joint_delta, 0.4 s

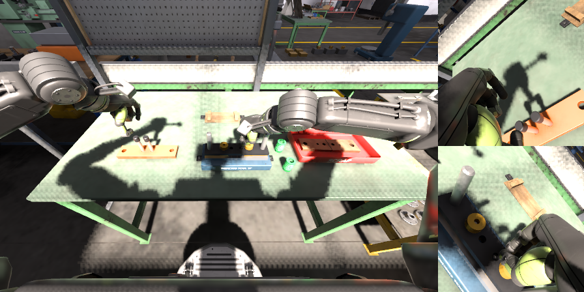R joints 98 46 -90 127 65 -72 62, 434 -90 79, 1 1 -100, 92 40 1, 0, tips 26 52 118, 21 56 126, 4 59 128, -12 49 119, -28 50 109. L joints 97 67 -77 122 72 -84 55, 459 269 131, 0 0 -100, -100 -2 0, 31, tips 16 -16 107, 16 -79 108, 6 -43 74, -10 -41 66, -22 -39 60. Torso joints 321. Base. Head 0 48. Camera 103 2 438, 67 0 -74, 0 -100 0

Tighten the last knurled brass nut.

R501501500501505497501544t488464506i500519500m500517497r499526502l500526500 L499498499498499500500500t500500500i500499500m500501500r500500500l500500500 B500500500 E500499
